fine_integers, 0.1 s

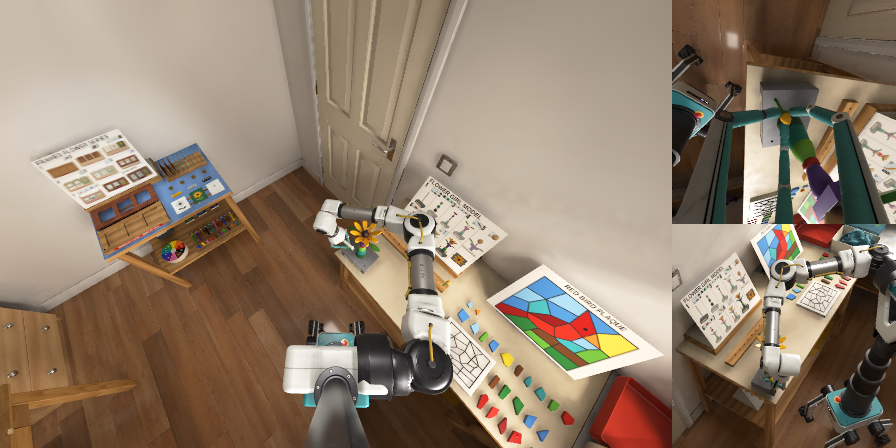R 519 -52 106, 9 -36 -93, 33 -87 37, 16, tips 0 -12 198, 12 9 200, -14 9 199. Base. Camera 52 -3 1154, 49 1 -87, 2 -100 0
51867,-5239,10555,27192,4826,327,1580,0,-1168,19845,1230,851,19982,-1375,867,19948,0,0,0

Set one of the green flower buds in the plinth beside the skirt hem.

51826,-5247,10414,27201,4840,311,1821,0,-1419,19847,1321,944,19980,-1459,917,19945,-10,-1,-1
